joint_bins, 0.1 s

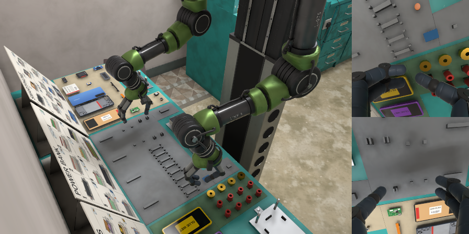R joints -4 -13 94 3 -114 4, 324 -197 881, 13 2 -99, 99 0 13, 84, tips 0 -51 146, 12 51 146, -12 51 147. L joints -11 -16 95 -12 -113 -16, 297 204 877, 9 1 -100, -89 45 -7, 14, tips 0 16 130, 12 -15 131, -12 -15 131. Torso joints 833. Base. Camera 695 623 1670, -42 -61 -67, -83 56 2

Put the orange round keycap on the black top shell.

139 135 122 122 129 117 170 128 128 128 128 128 128 128 128 128 105 128 125 119 131 115 28 128 128 128 128 128 128 128 128 128 128 128 128 128
